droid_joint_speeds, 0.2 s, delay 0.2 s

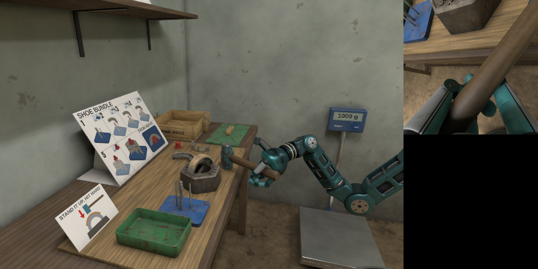R joints 19 29 112 52 -72 127, 649 -52 26, 72 12 -69, -48 -63 -61, 13, tips 0 26 99, -13 -7 121, 3 -2 138. Torso joints 406. Base. Camera 767 744 501, 5 -94 -35, -100 -5 -2

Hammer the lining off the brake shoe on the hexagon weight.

[-0.06, 0.39, 0.06, -0.07, -0.27, 0.25, 0.79, 0.000, 0.004, 0.020, 0.000, 0.000, 0.000, 0.000, 0.000, 0.000, 0.000, 0.000, 0.000, 0.00]
